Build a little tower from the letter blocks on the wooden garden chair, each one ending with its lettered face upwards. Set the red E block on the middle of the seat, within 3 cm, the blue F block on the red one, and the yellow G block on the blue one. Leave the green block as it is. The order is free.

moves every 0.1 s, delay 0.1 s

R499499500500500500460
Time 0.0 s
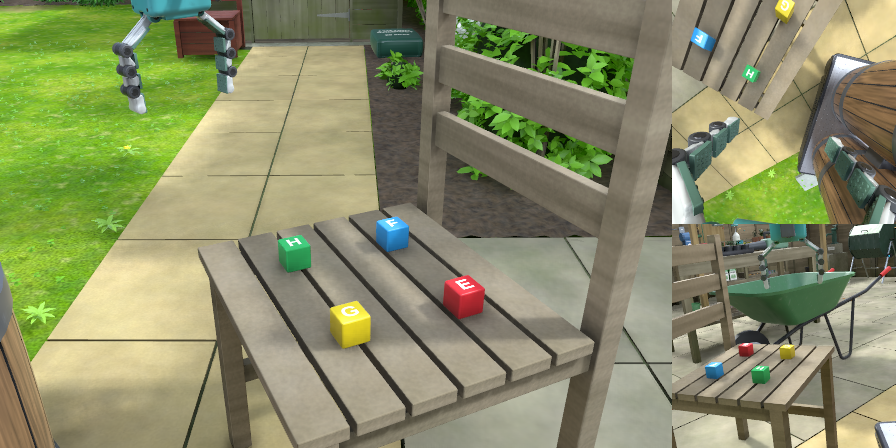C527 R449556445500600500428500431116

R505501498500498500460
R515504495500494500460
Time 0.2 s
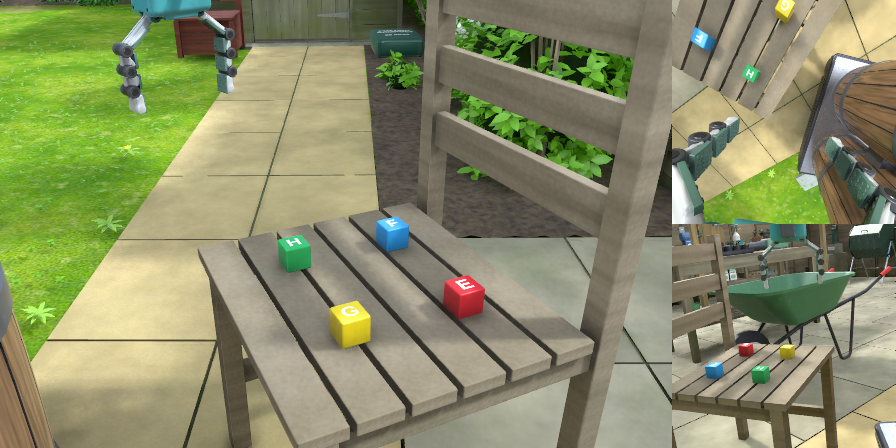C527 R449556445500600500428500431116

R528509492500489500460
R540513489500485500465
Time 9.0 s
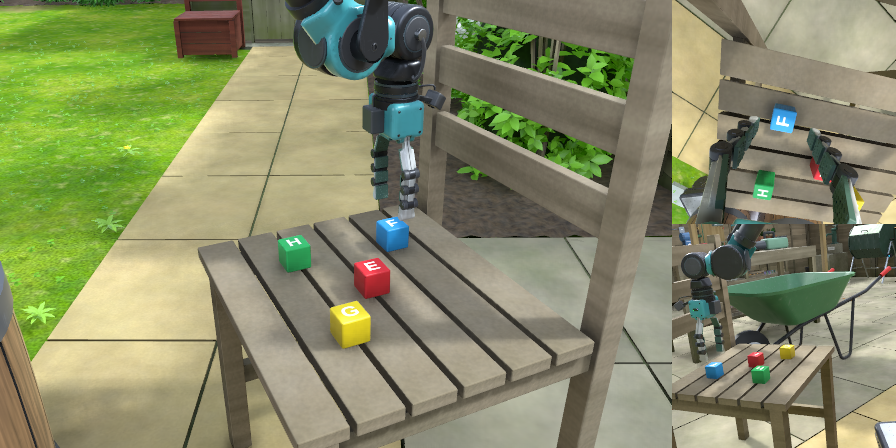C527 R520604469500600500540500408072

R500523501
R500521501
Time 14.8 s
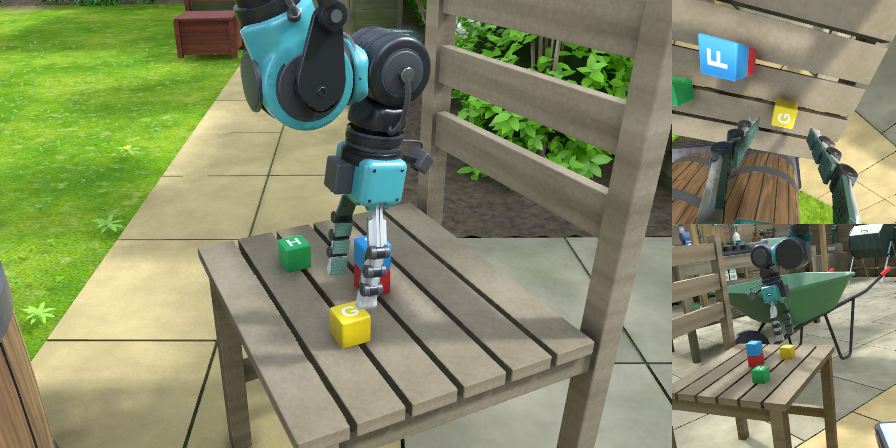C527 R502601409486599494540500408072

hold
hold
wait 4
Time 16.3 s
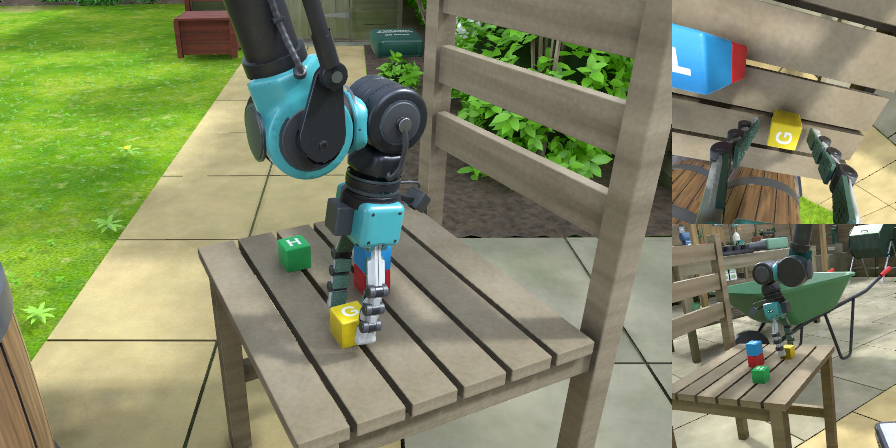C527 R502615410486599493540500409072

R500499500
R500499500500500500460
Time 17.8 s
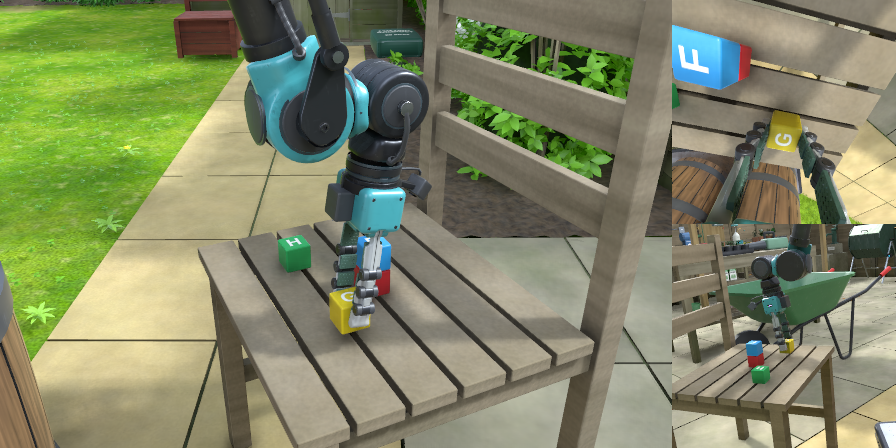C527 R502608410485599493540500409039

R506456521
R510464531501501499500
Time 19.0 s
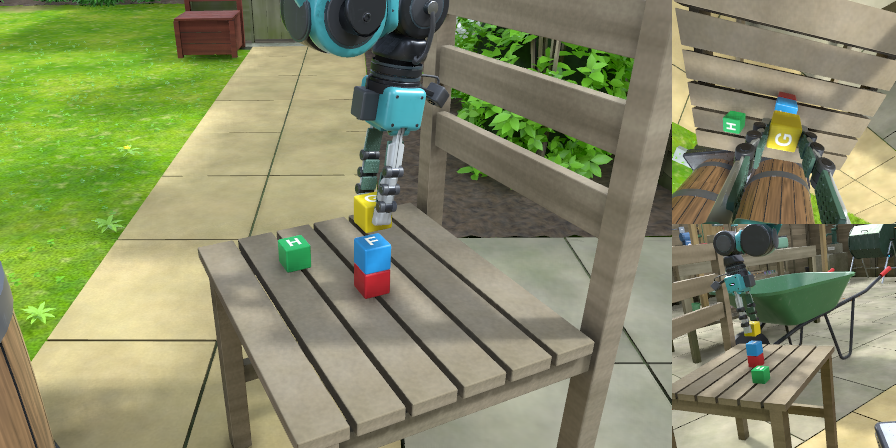C527 R510589437486599494540500408039

R500498500
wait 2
R499504500
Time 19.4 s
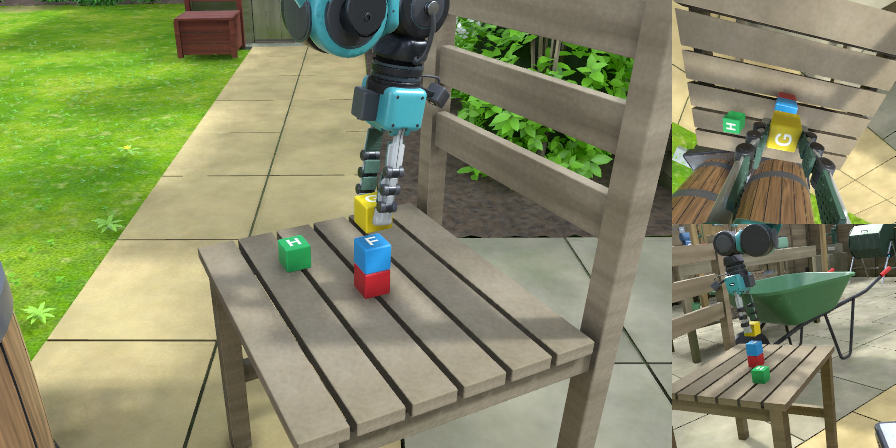C527 R511589437486599494540500408039

R499510500500501500500
R499512500
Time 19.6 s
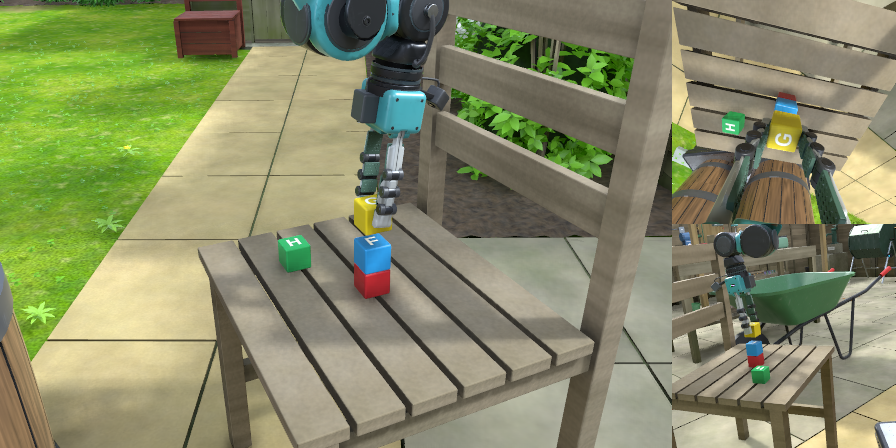C527 R510591437486599494539500408039

R499511500
R499507500
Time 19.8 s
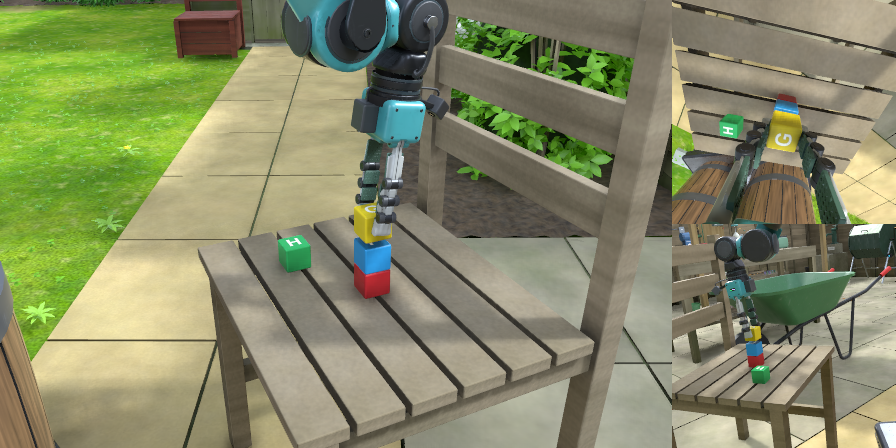C527 R510594437486599494539500408039

R500504500499500500533
hold
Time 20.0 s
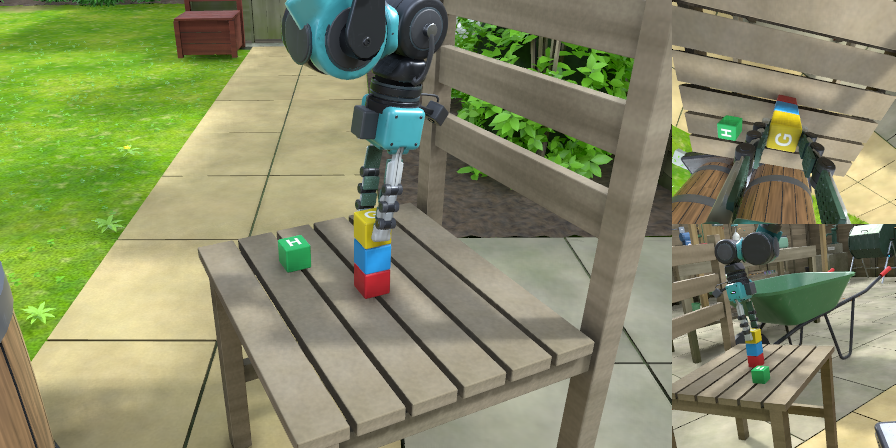C527 R510595437486599494539500408039

R500500500500500500500
hold
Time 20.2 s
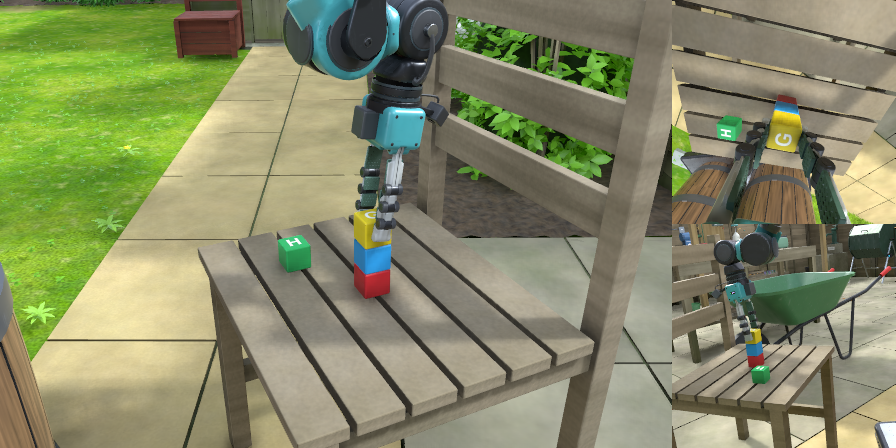C527 R510595437485599493539500408039

hold
hold
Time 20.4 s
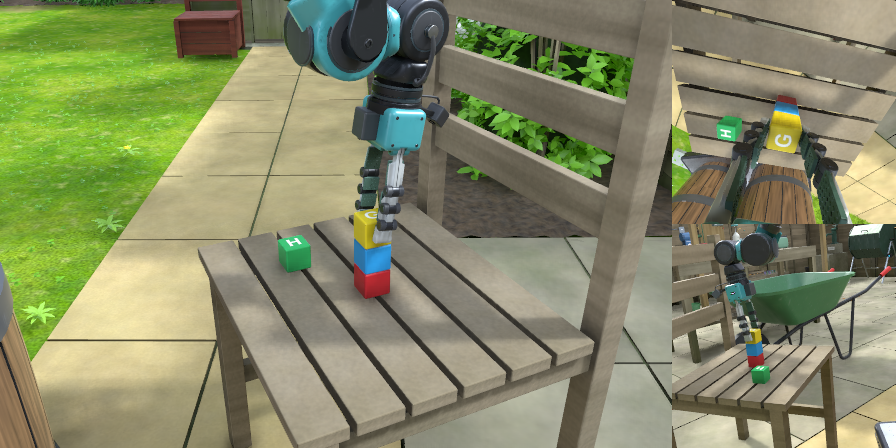C527 R511596437485599494539500408049

hold
hold
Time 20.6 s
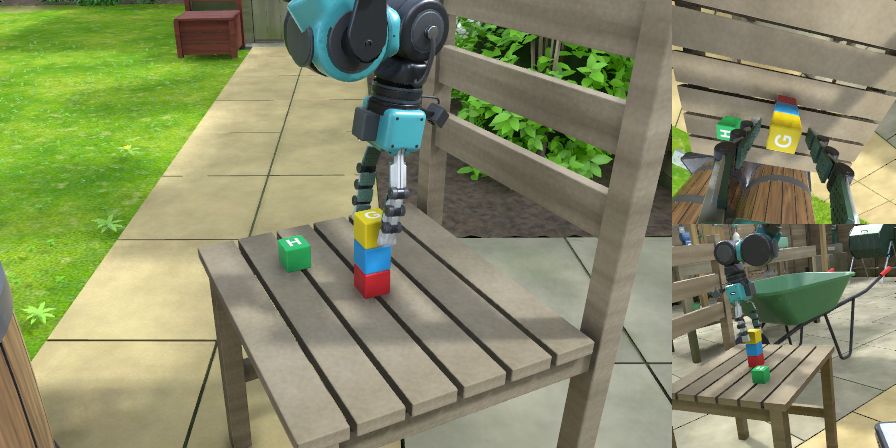C527 R511596437485599494539500408072

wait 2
R499488500
R498476499
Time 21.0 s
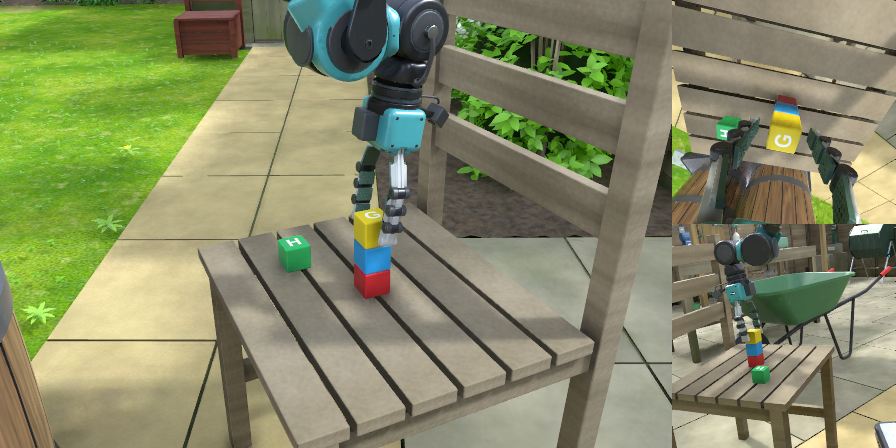C527 R511596437485599494539500408072

R494462498
R489452496
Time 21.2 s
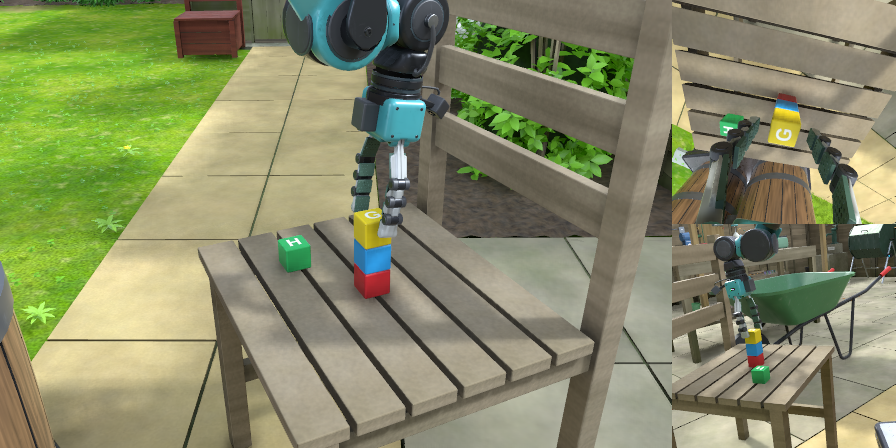C527 R510591437485599494539500408072

R481451492
R476457490
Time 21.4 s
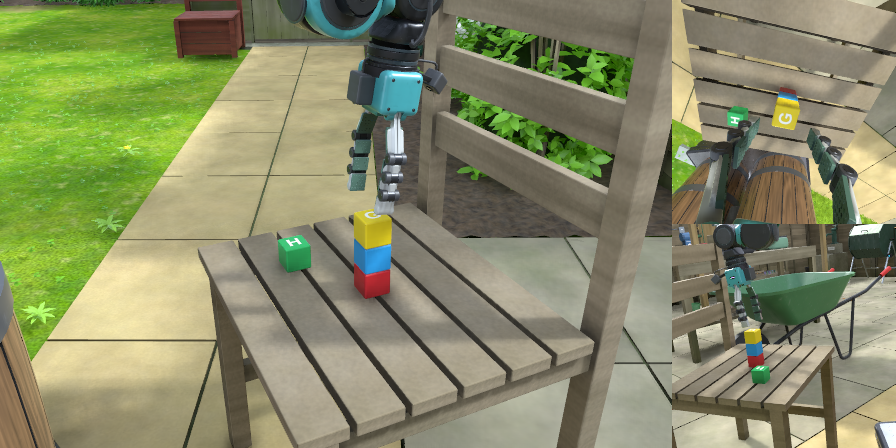C527 R508581436485599494539500408072

R478468491
R483477493
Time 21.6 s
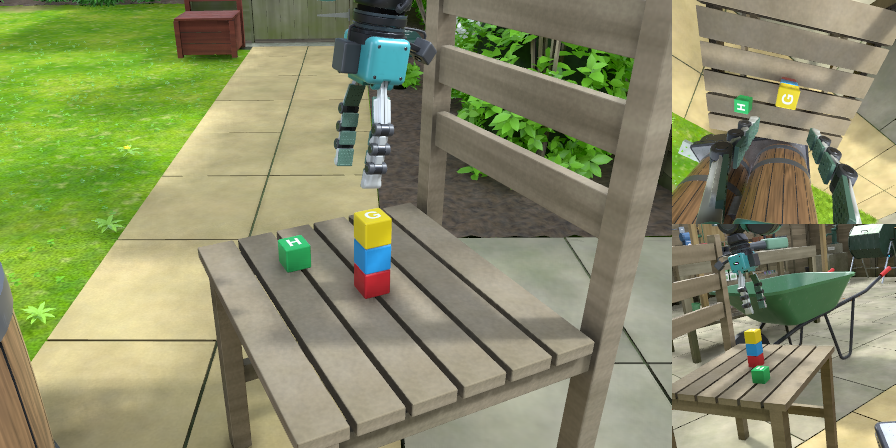C527 R503572434486599494539500408072

R491486496
R496493499
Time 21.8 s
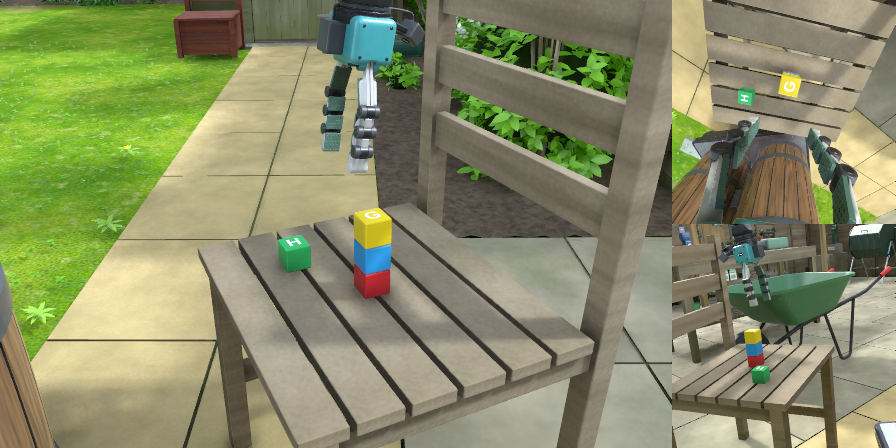C527 R500567432486599494539500408072

R499497500
hold
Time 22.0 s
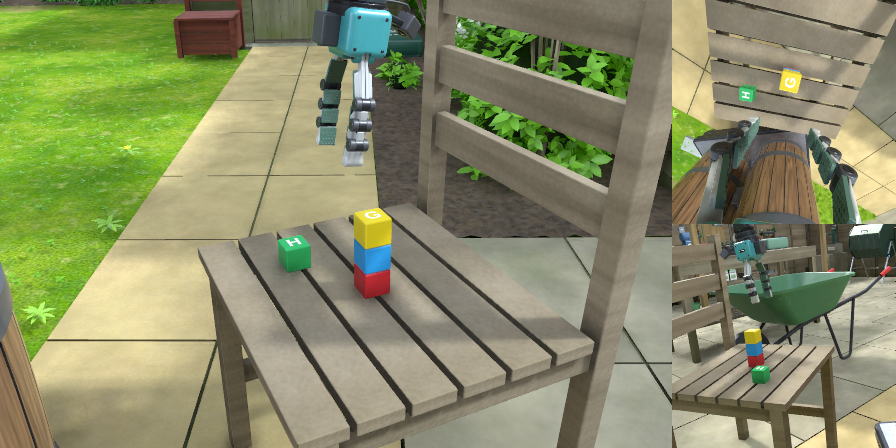C527 R499566432486599494539500408072

hold
hold
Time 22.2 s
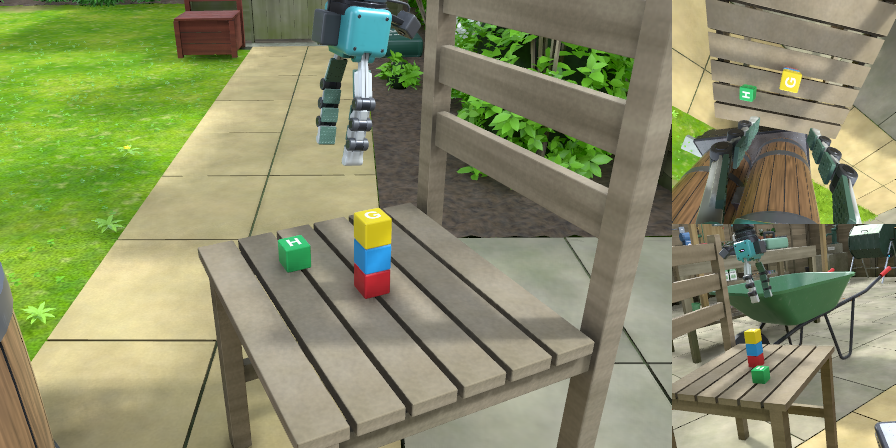C527 R499566432485599494539500408072

hold
hold
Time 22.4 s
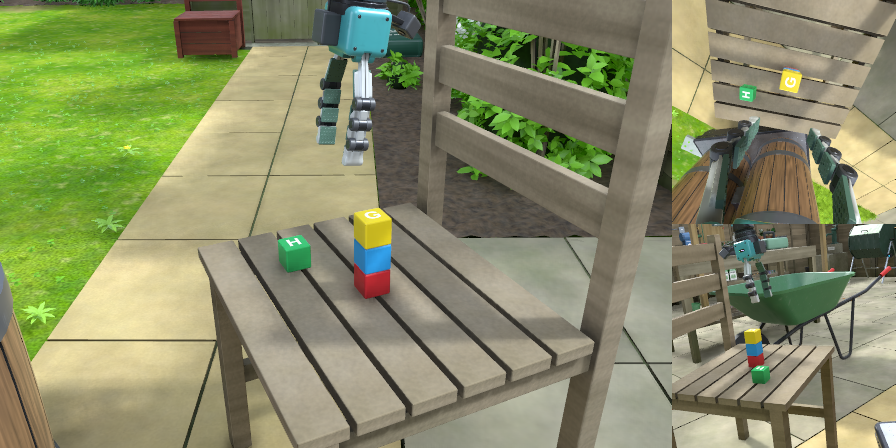C527 R499566432485599494539500408072

hold
hold
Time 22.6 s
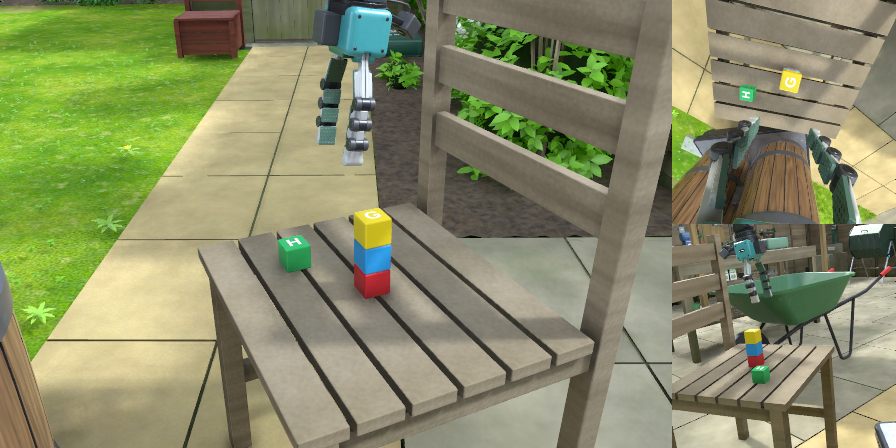C527 R499566432485599494539500408072

hold
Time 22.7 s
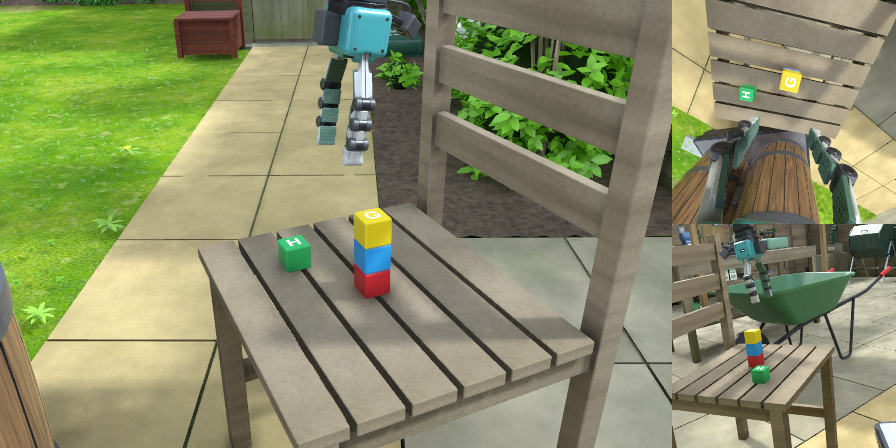C527 R499566432485599494539500408072

hold
hold
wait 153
done
